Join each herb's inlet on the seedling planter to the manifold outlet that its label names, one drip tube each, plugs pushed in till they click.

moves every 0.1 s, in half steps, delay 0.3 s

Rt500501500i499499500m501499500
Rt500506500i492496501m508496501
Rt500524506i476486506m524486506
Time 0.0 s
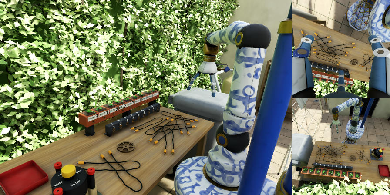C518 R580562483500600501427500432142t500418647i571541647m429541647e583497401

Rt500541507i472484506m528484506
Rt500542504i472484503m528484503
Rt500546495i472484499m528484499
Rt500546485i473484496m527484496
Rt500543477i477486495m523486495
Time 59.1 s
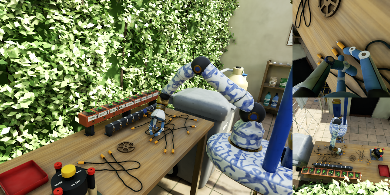C518 R516639497473581448537558572024t500529602i513508646m487508647e571531484

R498512496
Ri501501501
Ri501502502m499504501
Ri502504504m498506502
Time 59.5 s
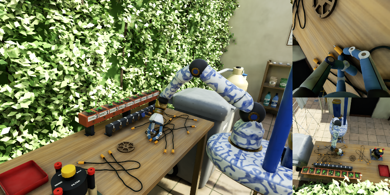C518 R514644495473582449538558572022t500529602i513507646m487506646e568535484

Ri491497499m510499498
Ri477489484m521491486
hold
Ri481493485m516494488
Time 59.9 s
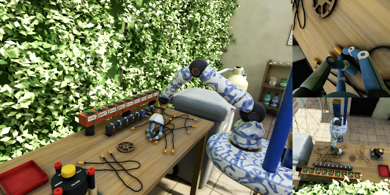C518 R514644495472582449538558572021t500529602i512506646m487506646e568535484

Ri483499490m515499491
Rm515499492
Ri484501492
hold
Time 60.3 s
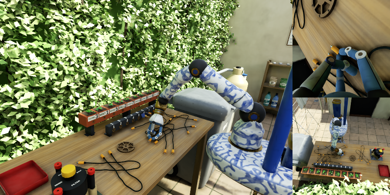C518 R514644495473582449538558572015t500529602i508498642m491500643e568535483

hold
hold
hold
hold
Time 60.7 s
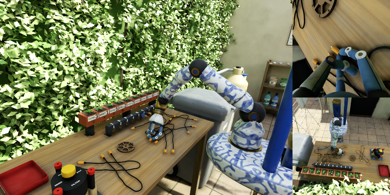C518 R514644495473582449538558572014t500529602i507499642m491501643e568535483

R500462500496502499500
R500424500489506498500
R502404501484518499500
R498396499478532500500
R493392496476542500500
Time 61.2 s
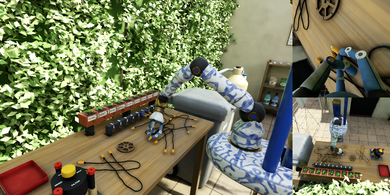C518 R514639495472580448540559570014t500529602i507499642m491501643e569533483

R485396490474548502500e549444473
R467410478477554506500
R446428469483560508500
R427458473488564507500
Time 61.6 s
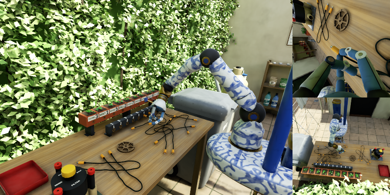C518 R512615494457572445555569547014t500529602i507499642m491501643e579521481

R411486481494566506500
R404510493500568500500
R406528504503570495500
R415546508508572488500
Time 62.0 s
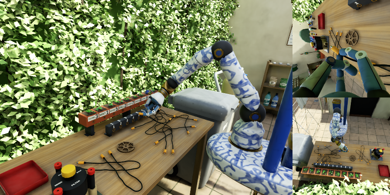C518 R498602489432563463564576509014t500529602i507499642m491501643e589511472

R428560507509568482500
R448560506507556483500e452540497
R461550508506544484500e465538544
R469542510506538484500e465542549
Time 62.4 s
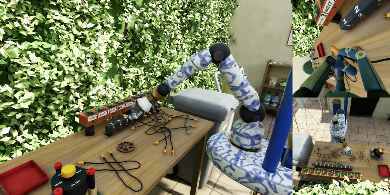C518 R479609490426568502565572476014t500529602i507499642m491501643e583514463

R476552508504538483500e453552524
R476568508501540481500e440570508
R479574510501534481500
R486568507500520486500
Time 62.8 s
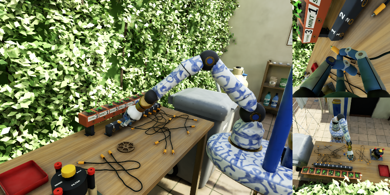C518 R471621493441576528562565456014t500529602i507499642m491501643e574523469

R492546504500508493500
R498520503
hold
hold
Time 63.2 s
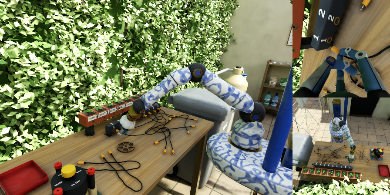C518 R468636495458582538560557443014t500529602i507499642m491501643e562538470

hold
hold
R495498511499504497500
R488498521496506495500
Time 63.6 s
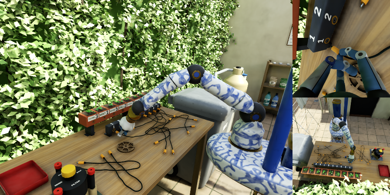C518 R467638495458582539560557444014t500529602i507499642m491501643e561540470

R489500517
R493498510
R495498504
R494500506
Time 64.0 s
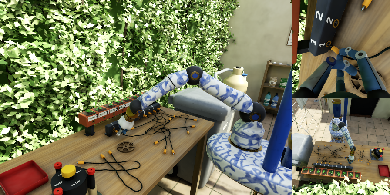C518 R466638498461584538559555441014t500529602i507499642m491501643e560542472

R493500507
R493498507
R493498507
R491498506
